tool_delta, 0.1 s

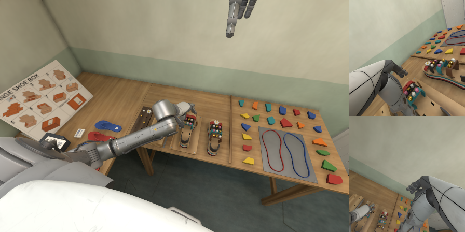R 138 139 399, 0 100 0, 41 0 91, 104, tips 9 -10 133, 25 112 135, 7 113 135, -11 113 131. L 70 638 477, 18 98 8, -61 18 -78, 103, tips 9 9 133, 26 -110 136, 7 -112 135, -11 -43 71. Base. Head 24 52. Camera 762, 0 79 62, 100 0 0

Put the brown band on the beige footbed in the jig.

R500500500500500500500 L491512497499498495483t502490500i500507499m500512500r500500500
